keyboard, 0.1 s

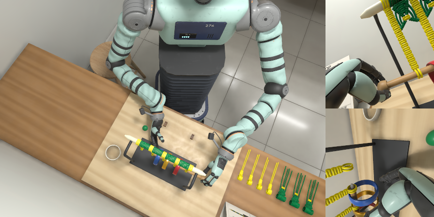R -15 991 146, 31 -26 -91, -26 91 -34, 81, tips 13 -11 103, 17 87 105, 3 90 105. L 160 958 16, -54 73 -42, 13 57 81, 17, tips 13 -25 104, 17 -55 105, 3 -55 105. Base. Camera 1895, 0 95 30, 100 0 0

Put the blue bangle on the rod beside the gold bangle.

R> a3 r1 w10 i1 j2 L> x15
